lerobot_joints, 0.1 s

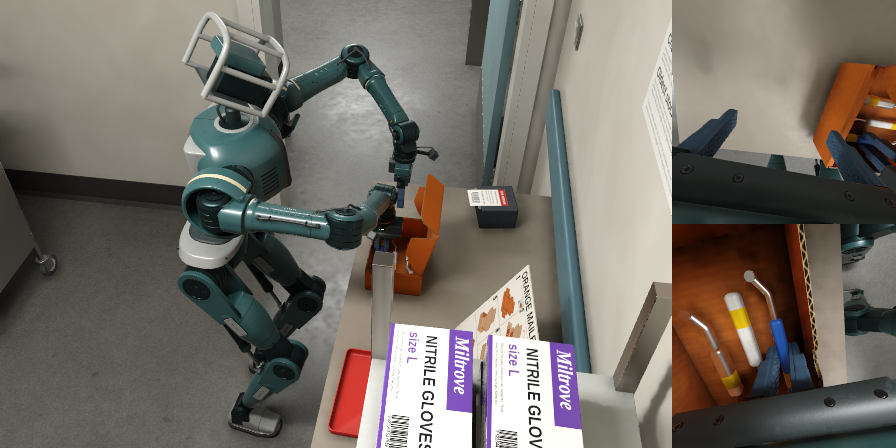R joints 90 4 -113 87 -89 68 -9, 413 37 27, -1 -1 -100, -100 -3 1, 13. L joints 103 51 -117 106 -83 67 -128, 446 226 97, 0 -10 -99, 2 -99 10, 110. Torso joints 366. Base. Camera 606 -1357 1410, -17 72 -67, 98 20 -3
{"right_j1.pos": 89.5, "right_j2.pos": 4.4, "right_j3.pos": -112.7, "right_j4.pos": 87.4, "right_j5.pos": -89.0, "right_j6.pos": 67.7, "right_j7.pos": -9.1, "right_grip.pos": 12, "left_j1.pos": 103.1, "left_j2.pos": 51.2, "left_j3.pos": -117.5, "left_j4.pos": 105.9, "left_j5.pos": -82.9, "left_j6.pos": 66.6, "left_j7.pos": -128.2, "left_grip.pos": 100, "t1.pos": 365.8, "forward.pos": 0.0, "left.pos": 0.0, "turn_left.pos": 0.0}

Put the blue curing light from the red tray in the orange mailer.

{"right_j1.pos": 88.8, "right_j2.pos": 4.2, "right_j3.pos": -113.1, "right_j4.pos": 86.8, "right_j5.pos": -89.6, "right_j6.pos": 67.2, "right_j7.pos": -9.2, "right_grip.pos": 22, "left_j1.pos": 103.0, "left_j2.pos": 51.2, "left_j3.pos": -117.5, "left_j4.pos": 105.9, "left_j5.pos": -82.9, "left_j6.pos": 66.6, "left_j7.pos": -128.2, "left_grip.pos": 100, "t1.pos": 365.8, "forward.pos": 0.0, "left.pos": 0.0, "turn_left.pos": 0.0}
